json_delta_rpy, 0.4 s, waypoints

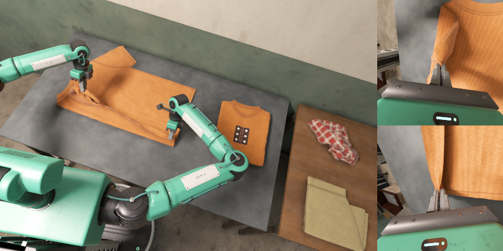R 463 -304 54, -45 7 -89, 88 -14 -46, 4. L 598 165 134, -41 7 -91, 90 -15 -41, 3. Base. Camera 8 -374 1175, 43 -1 -90, 16 -98 8

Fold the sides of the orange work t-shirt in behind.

{"right": {"position": {"x": 16.0, "y": -2.3, "z": -11.7}, "rotation": {"roll": 1.0, "pitch": 5.3, "yaw": 0.0}, "grip": 0.01}, "left": {"position": {"x": 49.1, "y": -7.8, "z": -46.3}, "rotation": {"roll": 0.7, "pitch": 4.3, "yaw": 0.1}, "grip": 0.01}, "base": {"forward": 0.1, "left": 0.0, "turn_left": 0.0}}
